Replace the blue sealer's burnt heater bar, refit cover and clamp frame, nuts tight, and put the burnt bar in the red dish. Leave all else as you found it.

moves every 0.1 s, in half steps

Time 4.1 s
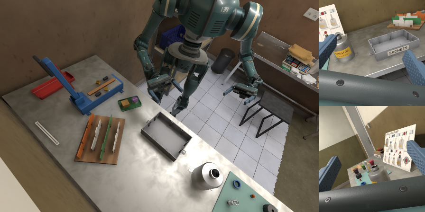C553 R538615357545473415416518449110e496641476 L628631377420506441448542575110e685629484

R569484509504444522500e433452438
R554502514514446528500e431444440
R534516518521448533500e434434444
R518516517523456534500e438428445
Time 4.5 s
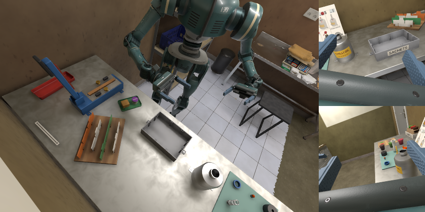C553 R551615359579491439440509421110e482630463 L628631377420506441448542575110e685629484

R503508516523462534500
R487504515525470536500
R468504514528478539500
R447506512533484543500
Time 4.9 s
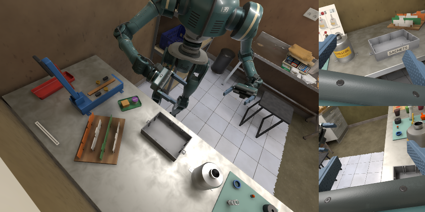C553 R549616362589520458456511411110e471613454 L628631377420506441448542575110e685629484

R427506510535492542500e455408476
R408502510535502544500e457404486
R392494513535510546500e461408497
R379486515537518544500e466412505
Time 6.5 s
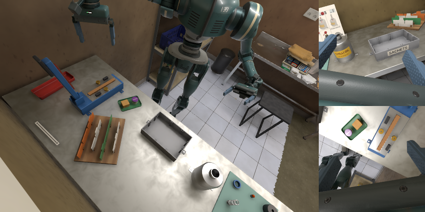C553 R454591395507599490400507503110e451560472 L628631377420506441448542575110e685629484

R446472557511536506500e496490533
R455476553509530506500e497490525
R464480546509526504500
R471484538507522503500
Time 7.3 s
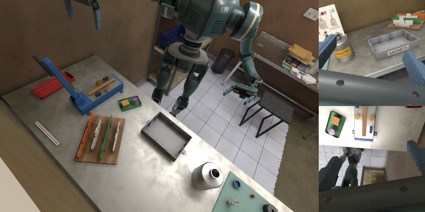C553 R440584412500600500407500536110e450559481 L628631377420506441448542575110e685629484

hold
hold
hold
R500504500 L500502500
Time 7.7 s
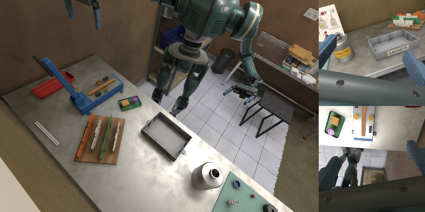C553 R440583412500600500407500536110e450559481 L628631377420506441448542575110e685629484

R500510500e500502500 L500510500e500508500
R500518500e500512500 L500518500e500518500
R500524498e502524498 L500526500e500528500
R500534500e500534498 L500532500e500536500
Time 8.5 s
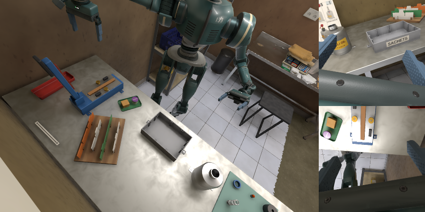C553 R440599412500600500407500536110e450571481 L628646377420506441448542575110e684642484

R500546500e500544500 L500544500e500542500
R500542500e500542500 L500542500e502542500
R500542500e500544500 L500542500e500542500
R500538500e500540498 L500540500e502540500
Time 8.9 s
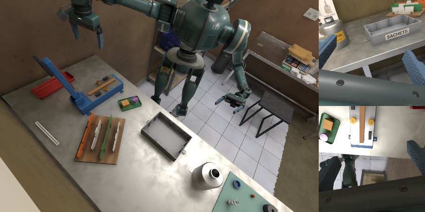C553 R440608412500600500407500536110e450580481 L628655377420506441448542575110e684651484

R500540500e500540500 L500540500e500540500
R500540500e500540500 L500542500e500542500
R500540500e500542500 L500540500e502542500
R500542500e500542500 L500542500e502542500
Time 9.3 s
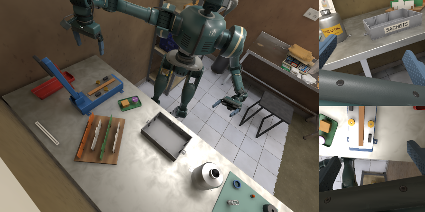C553 R440616412500600500407500536110e450589481 L628664377420506441448542575110e684660484

R500542500e500542500 L500540500e500542500
R500544500e500542500 L500542500e498542500
R500542500e500542500 L500542500e500542500
R500540500e500542500 L500540500e502542500
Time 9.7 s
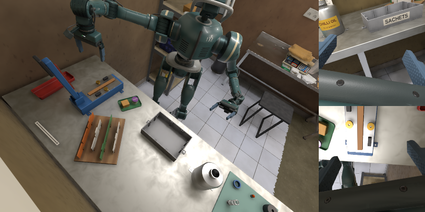C553 R440626412500600500407500536110e450598481 L628673377420506441448542575110e684669484

R500542500e500544500 L500542500e502542500
R500544500e500544500 L500544500e500542500
R500542500e500540500 L500542500e500540500
R500542500e500540500 L500542500e500542500
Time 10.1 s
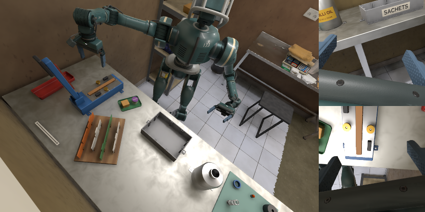C553 R440635412500600500407500536110e450607481 L628682377420506441448542575110e684678484

R500540500e500542500 L500542500e500542500
R500540500e500542500 L500542500e500542500
R500540500e500542498 L500540500e500542500
R500542500e500542500 L500540500e500542500
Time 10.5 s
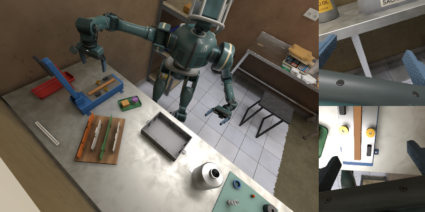C553 R440644412500600500407500536110e450616481 L628691377420506441448542575110e684687484

R500540500e500540500 L500540500e502540500
R500540500e500540500 L500540500e502540500
R500542500e500542500 L500542500e500542500
R500542500e500542500 L500540500e500542500
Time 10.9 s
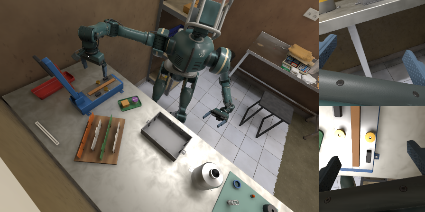C553 R440652412500600500407500536110e450624481 L628700377420506441448542575110e684695484

R500538502e500542498 L500538500e502542500
R500530502e501538496 L500530500e506538499
R500522500e501526496 L500522500e506526499
R500512498e502512498 L500512500e502514500
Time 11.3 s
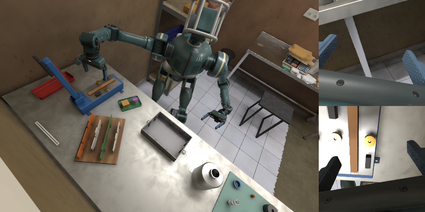C553 R440658412500600500407500536110e450632481 L628705377420506441448542575110e685703484

L500506500
R500502500
hold
hold
R500508500500500500460
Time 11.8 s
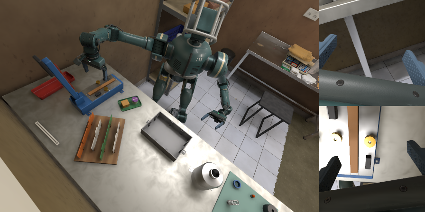C553 R440658412500600500407500536110e450633481 L628706377420506441448542575110e685704484

R500516500500500500460
R502520498500500500460
R502522498500500500460
R502522498500500500460
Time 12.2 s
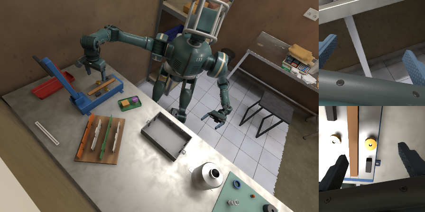C553 R440661412500600500407500536083e449634482 L628706377420506441448542575110e685704484

R502522500500500500460
R502520500500500500465
R500522498
R500522498
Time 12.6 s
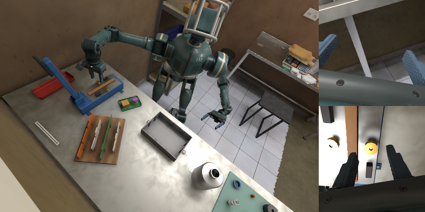C553 R440667411500600500407500536043e449635483 L628706377420506441448542575110e685704484

R502524498
R502522500
R500520500
hold
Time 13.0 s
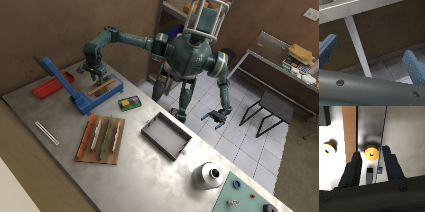C553 R440671411500600500407500536035e449637483 L628706377420506441448542575110e685704484

R500504500
hold
R500500500500500500465
R500500500
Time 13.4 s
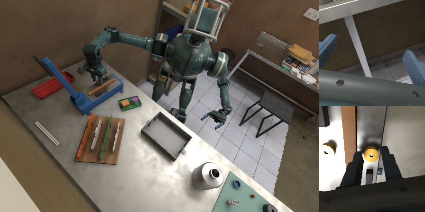C553 R440672411500600500407500536031e449637483 L628706377420506441448542575110e685704484

hold
hold
hold
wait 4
R498500500500456500500
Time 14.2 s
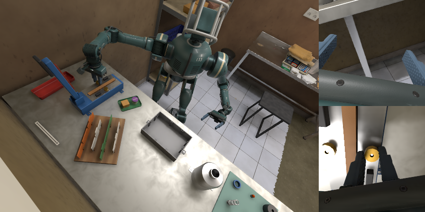C553 R441672411500600500406500533023e449637483 L628706377420506441448542575110e685704484

R498500500500410500500
R498500500500390500500
R498500500500390500500
R498500500500390500500
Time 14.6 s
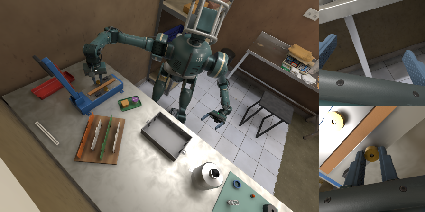C553 R441672411500600500406500466023e449637483 L628706377420506441448542575110e685704484

R498500500500388502500e500496502
R498500500500388502500
R498500500500388502500
R498500500500388502500
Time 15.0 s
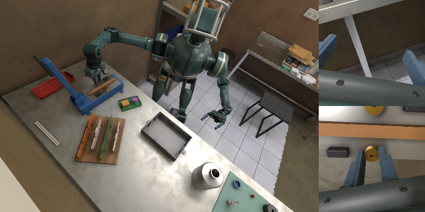C553 R441672411500600500470500405023e449637483 L628706377420506441448542575110e684704484

R498500500498390502500
R498498500498392500500
R498498500500390500500e501498504
R498496498498390500500
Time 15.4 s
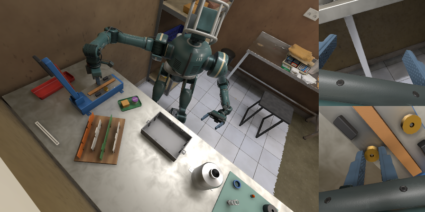C553 R441672411500600500539500408023e449637483 L628706377420506441448542575110e684704484

R498496498498390500500
R498494498498392500500
R498494498498396500500
R498494498498434500500
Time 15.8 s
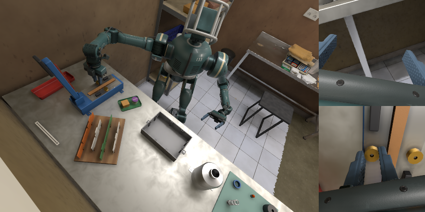C553 R441672411500600500595500468023e449638483 L628706377420506441448542575110e684704484

hold
R498494498498496500500
hold
hold
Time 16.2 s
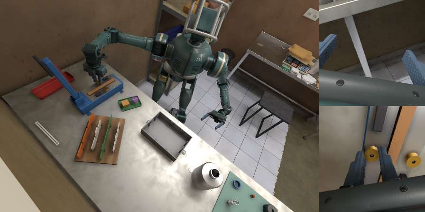C553 R441672411500600500596500473023e449638483 L628706377420506441448542575110e684704484

R498496498498548500510e501494504
R498496498498594500500
R498496498500614500500
R500500500500616500500
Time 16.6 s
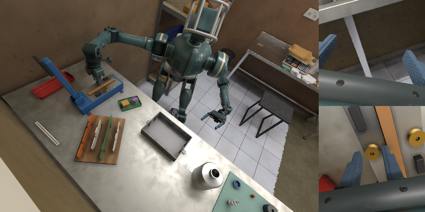C553 R440671411499600500569500428033e449637483 L628706377420506441448542575110e684704484

R500500500500614500500
R500500500500612500500
R502502500500612500500e501496504
R502502500500612500500
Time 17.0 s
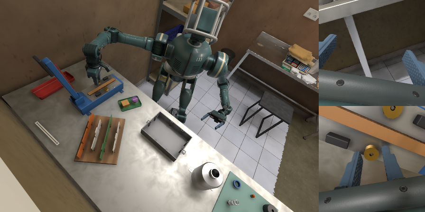C553 R440671411499600500483500401033e449637483 L628706377420506441448542575110e684704484

R500500500500614498500
R500500500500616498500
R500500500500614500500
R500500500500614500500
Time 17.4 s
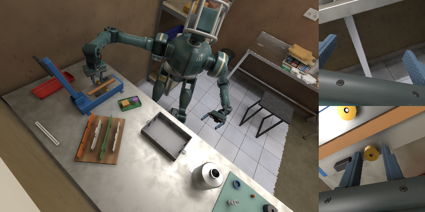C553 R440671411500600500422500438033e449637483 L628706377420506441448542575110e684704484

R500502500500614500500e501496506
R500502502500614500500
R500500500500614500500
R500500500500614500500
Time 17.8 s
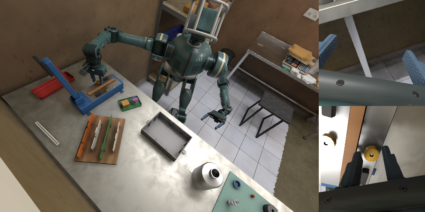C553 R440672411500600500404500527033e449637483 L628706377420506441448542575110e684704484

R500500500500612500500
R500500500500614500500
R500502500500614500500e501496504
R500502500500614498500
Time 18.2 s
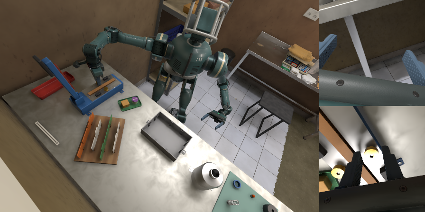C553 R440672411500600500455500589033e449637483 L628706377420506441448542575110e684704484

R500500500500612498500
R500500500500614500500
R500500500502614500500
R500500500500614500500
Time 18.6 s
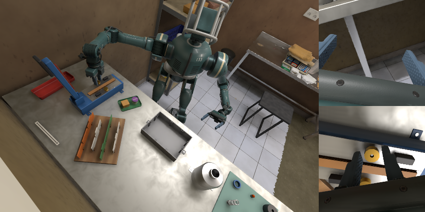C553 R440672411500600500536500593033e449637484 L628706377420506441448542575110e685704484

R500500498500614500500e501496504
R500500498500614500500
R500500500500612498500
R500502500500596498467
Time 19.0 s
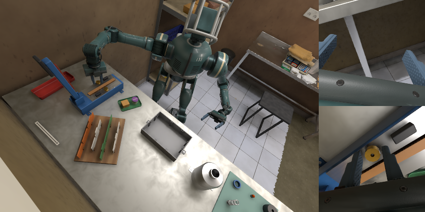C553 R440672411500600499593501537033e449637484 L628706377420506441448542575110e684704484

R500502500500522500500
R500500500500438500500
R498500500500396500500
R498500500500386500500e502492500
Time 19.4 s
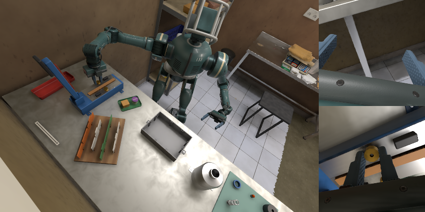C553 R441672411500600499570500572024e449637484 L628706377420506441448542575110e684704484

R498500500500384502500
R498500500500384502500
R498500500498386502500
R498500498498388502500
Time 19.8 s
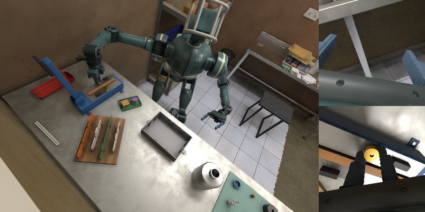C553 R441672411500600500492500600024e449637483 L628706377420506441448542575110e685704484

R498500498498386500500
R498500498498388500500
R498498498498386500500
R498498498498386500500e500494500
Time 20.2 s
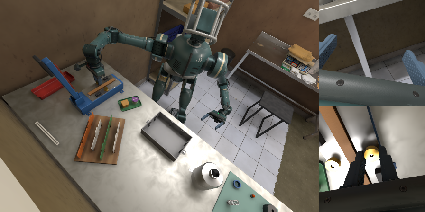C553 R441672411500600501428500570024e449637483 L628706377420506441448542575110e685704484

R498498498498386500500
R498498498498388500500
R498498498498386500500
R498498498498386500500
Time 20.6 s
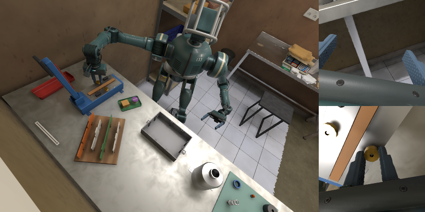C553 R441672411500600501401500483024e449637483 L628706377420506441448542575110e685704484

R498498498498388500500
R500498498498386500500
R500498498498386500500e500496502
R500498498498384500500
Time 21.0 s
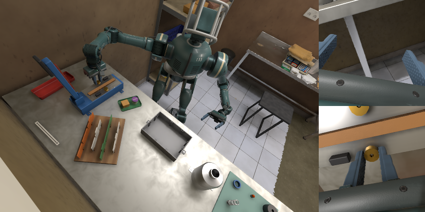C553 R440672411499600501446500416024e449637483 L628706377420506441448542575110e685704484

R500498498498388500500
R500498498498386500500
R500498498498386500500
R500496500500386500500
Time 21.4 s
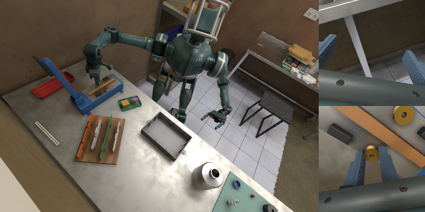C553 R440672411499600500526501403024e449638483 L628706377420506441448542575110e685704484

R500496500500386500500e500496502
R500494500500386500500
R500494500500386500500
R500494500500394500500
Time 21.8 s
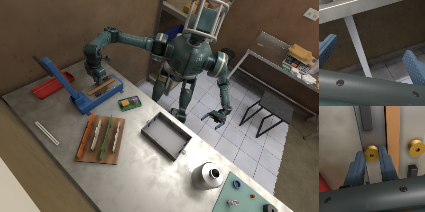C553 R440672411499600500584501445024e449637483 L628706377420506441448542575110e685704484

R500494500500432500500
R498494500500474500500
hold
hold
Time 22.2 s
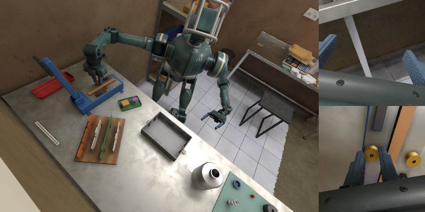C553 R441672411499600500596501473024e449638483 L628706377420506441448542575110e685704484

R498494500500548500510
R498494500500594500509
R500496500500612498500e502490500
R500502500500614498500
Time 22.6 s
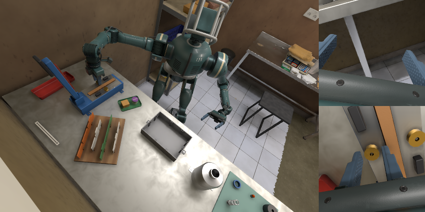C553 R440671411499600500569500428033e449637483 L628706377420506441448542575110e685704484

R500500502500614500500
R500502502500614500500
R500502500500614500500
R500502500500612498500
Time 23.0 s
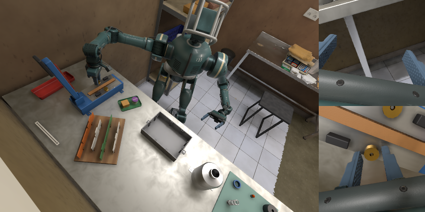C553 R440671411499600500492500400033e449637483 L628706377420506441448542575110e685704484

R500502500500612498500
R500500500500612500500
R500500500500612500500e500494500
R500500500500614500500
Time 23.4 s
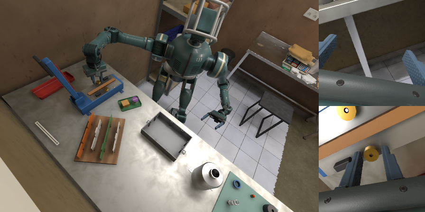C553 R440671411499600500416500446033e449637483 L628706377420506441448542575110e685704484

R500502500500614498500
R500502500500614498500
R500500500500614500500
R500500500500614500500
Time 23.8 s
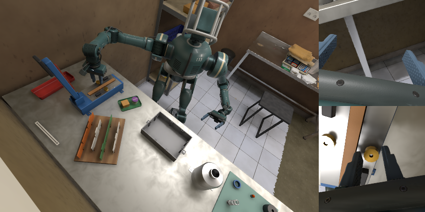C553 R440672411500600500401500516033e449637483 L628706377420506441448542575110e685704484

R500500500500614500500e500494502
R500500500500612500500
R502500500500614500500
R500502500500614498500
